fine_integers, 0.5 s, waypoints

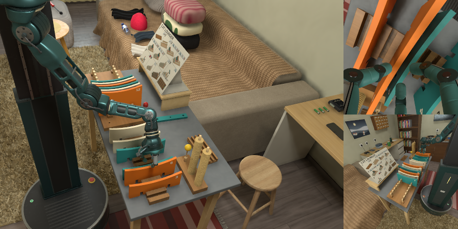R 385 369 902, 0 0 -100, -99 12 0, 33, tips 0 -25 153, 22 13 152, -21 12 152. Base. Camera 1172 -98 2014, -62 43 -66, 48 87 11
38501,36861,90171,-20879,23439,-40,3339,0,-2525,15289,2177,1257,15222,-2129,1229,15232,0,0,0

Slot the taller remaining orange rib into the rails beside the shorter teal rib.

38412,36935,86598,-21022,23392,38,3317,0,-2597,15260,2093,1278,15243,-2149,1234,15193,-4,-1,6
